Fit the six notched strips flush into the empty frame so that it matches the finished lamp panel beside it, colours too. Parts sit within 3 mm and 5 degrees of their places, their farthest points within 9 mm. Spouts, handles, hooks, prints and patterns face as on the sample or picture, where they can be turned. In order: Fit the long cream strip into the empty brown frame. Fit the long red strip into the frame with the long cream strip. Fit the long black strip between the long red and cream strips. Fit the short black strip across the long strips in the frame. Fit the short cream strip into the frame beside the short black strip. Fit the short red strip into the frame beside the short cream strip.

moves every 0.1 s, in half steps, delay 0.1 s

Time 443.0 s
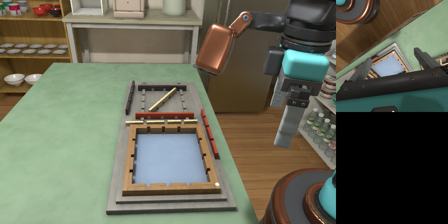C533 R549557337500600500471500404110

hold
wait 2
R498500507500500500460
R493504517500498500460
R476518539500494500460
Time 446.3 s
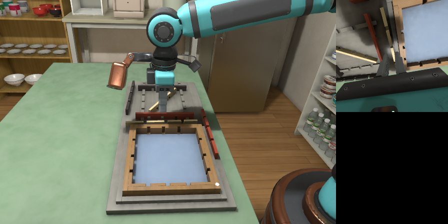C533 R500594407500600500509500400016

hold
hold
R500510500
R500524500
R500538500
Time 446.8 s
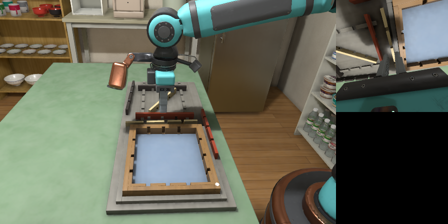C533 R500595407500600500509500400016

R500544500
R500546500
R502544500
R502538500
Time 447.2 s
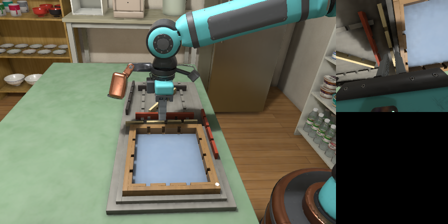C533 R500602406500600500509500400016

R502526500502500500500
R502514500
R502506500
hold
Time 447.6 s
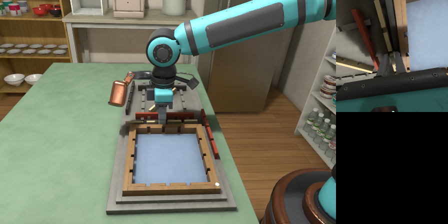C533 R500607406500600500509500400016

hold
hold
R502496500500500500484
hold
hold
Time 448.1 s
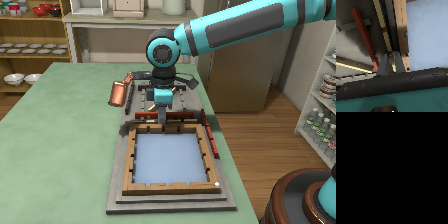C533 R499607406500600501509501400012

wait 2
R502488502
R502474502
R502456500
R504442498500502500500
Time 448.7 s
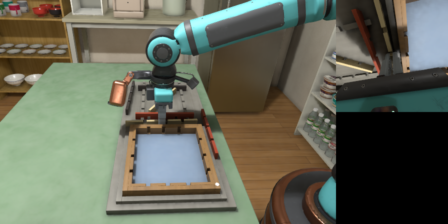C533 R499606406500600501509501400007

R507436491500512500500
R510436481500526502500
R519452457500556502500
R528468437500586502500
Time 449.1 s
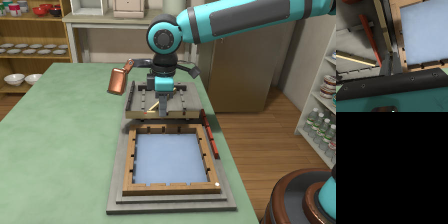C533 R500597405500600501504501400007

R535486419500610502500
R538496409501620504500
R539504407501624504500
R541508406501626502500
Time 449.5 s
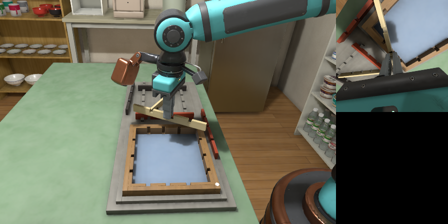C533 R505593394499600501453500412007

R541510408501624502500
R539516414501616501500
R532516425502600501500
R523512447502572501500
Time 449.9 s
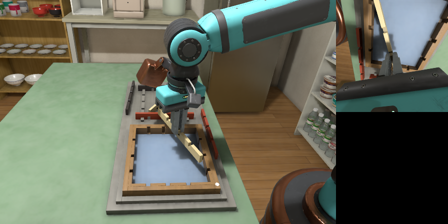C533 R511595379499600503408500461007

R515508469500546500500
R509502485
hold
hold
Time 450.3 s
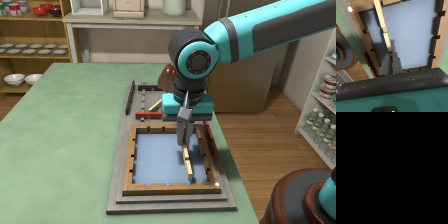C533 R513598372500600504400500493007

hold
R502502502
R502508502500502500500
R502512502
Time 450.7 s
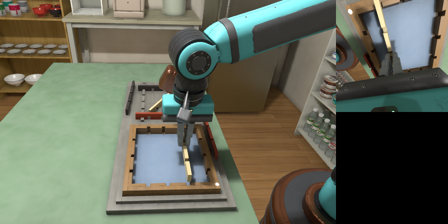C533 R513598372500600504400500494007

R502512500
R504508498
R504506494
R504506496498500502500
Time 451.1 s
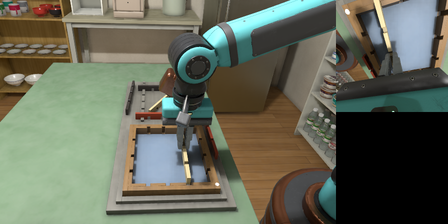C533 R514600372500600504400500495007

R502506498496500502500
R502510502494500502500
R502514502494500500500
R502520504
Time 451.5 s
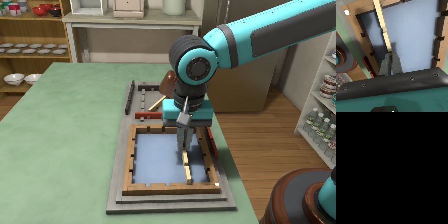C533 R514601371499600501400499495007

R502524502
R502528502
R502532502
R502530502
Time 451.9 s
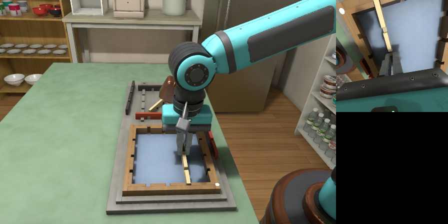C533 R514605371500600500400500495007

R502524502
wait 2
R502516502
R502508502
R502506502
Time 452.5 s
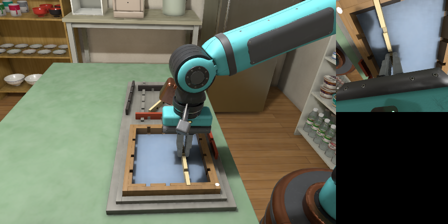C533 R514606371499600500400499495007

hold
hold
hold
R502502500500500500510
R502496500500500500506
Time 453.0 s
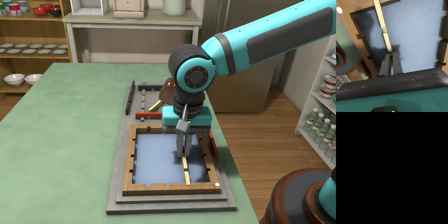C533 R514606371500600500400500495007

R502486500
R504472502
R508460506
R513452515
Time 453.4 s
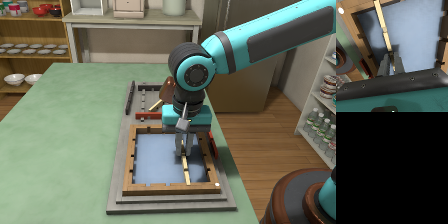C533 R514605372500600500400500495013

R528452535
R547456560
R570470592
R585486612
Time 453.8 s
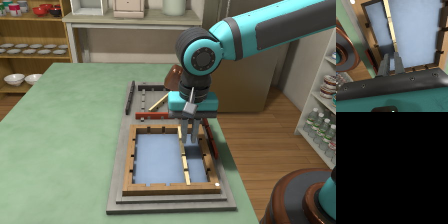C533 R518598377500600500400500495013

R589496614
R579502602
R559502575
R538502548
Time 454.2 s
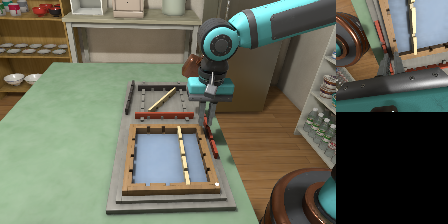C533 R531597394500600499400499495013

R519500525
hold
hold
hold
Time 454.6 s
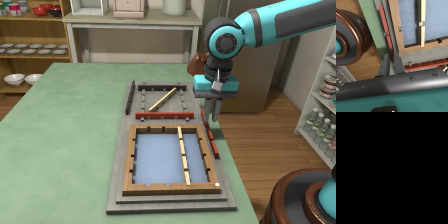C533 R534598399500600500400500495013

R502498500
hold
R502504500
R502512500
R502522500
R502530500
R502532500
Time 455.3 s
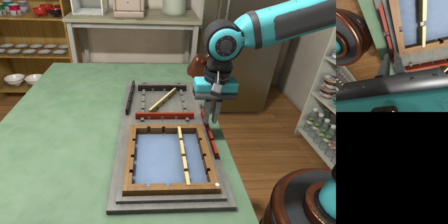C533 R534599399500600500400500495013

R502532500
R502530500
R502524500
R502516500
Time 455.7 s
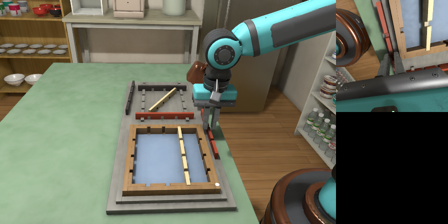C533 R534605399500600500400500495013

hold
hold
hold
hold
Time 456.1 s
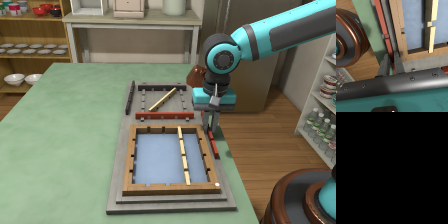C533 R534607399500600500400500495013

R502498500500500500487
hold
hold
hold
R502492500
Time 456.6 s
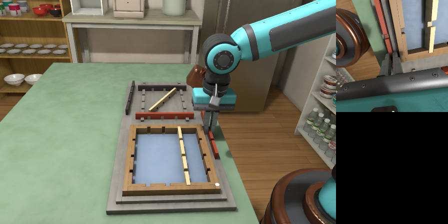C533 R534607399500600500400500495007

R502482500
R502466500
R502448500
R498438500500494500500
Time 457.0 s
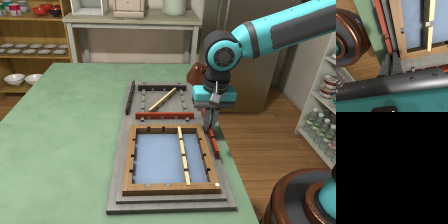C533 R534604399500600500400500495007

R494434496500484500500
R483444489500460500500
R470460478502432500500
R454478468502402500500
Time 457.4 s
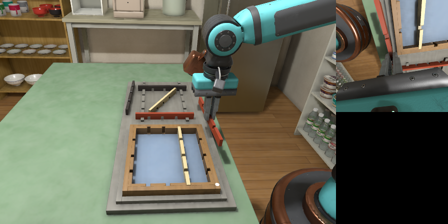C533 R533595398500600500401500483007

R444490460502378500500
R436494456499364502500
R434496455499358502500
R434498454500356503500
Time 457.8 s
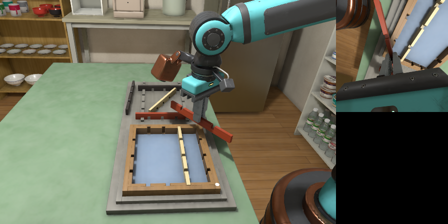C533 R523593392500600501433501426007

R434498454500354503500
R434498453499354503500
R432498455499354502500
R433500454498354502500
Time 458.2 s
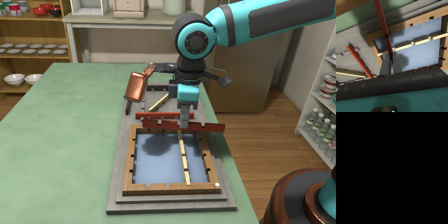C533 R513593384498600500507501400007

R433502454498354502500
R435504453497354501500
R435510453497354501500
R439514459497364500500
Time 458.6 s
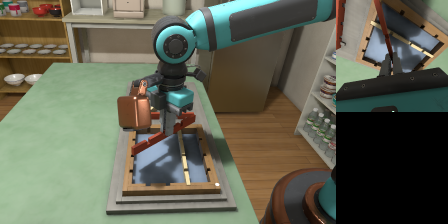C533 R501594377498600498577500436007

R447516463497380499500
R458516472498408501500
R475512481498438500500
R487506489498466500500
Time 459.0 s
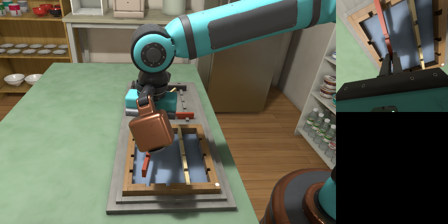C533 R493597371500600497600500494007

hold
R500500500500494500500
hold
hold
